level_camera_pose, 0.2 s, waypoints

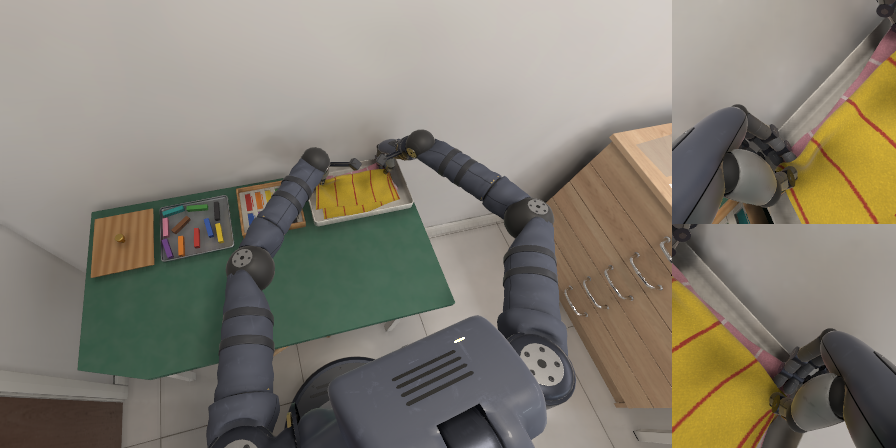R 183 881 675, 3 100 -6, -46 7 88, 5, tips 16 39 123, 21 59 125, 4 59 125, -12 59 121, -28 61 109. L -13 882 626, 0 100 -7, 1 -7 -100, 4, tips 16 -41 122, 21 -56 125, 4 -64 124, -13 -59 122, -28 -61 109. Base. Camera 924, 3 88 47, 100 -3 0
R546720419503600494454507588005t500500500i500500500m500500500r500500500l500500500 L497720407500600493501493400004t500500500i500500500m500500500r500500500l500500500 B500500500

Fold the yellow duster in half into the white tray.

R546720420503600494454507588020t499491501i500505500m500504500r500506500l500505500 L497720407500600493501493400020t499513502i500492500m500500501r500493500l500494500
